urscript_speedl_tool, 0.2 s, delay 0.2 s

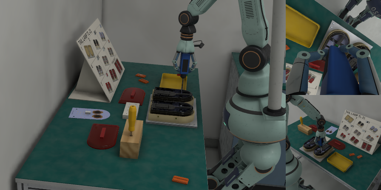R 242 691 1904, 0 100 -5, -10 -5 -99, 36, tips 0 -22 143, 29 9 145, -21 15 144. Base. Camera 871, 3 40 91, 100 -6 0

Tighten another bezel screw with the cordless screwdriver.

speedl(in_tool([-0.001, 0.000, -0.010, 0.00, 0.00, 0.00]), a=5)
rq_move(217)
set_thumb([0.000, 0.000, 0.000])
set_index([0.000, 0.000, 0.000])
set_middle([0.000, 0.000, 0.000])
set_base([0.000, 0.000, 0.00])
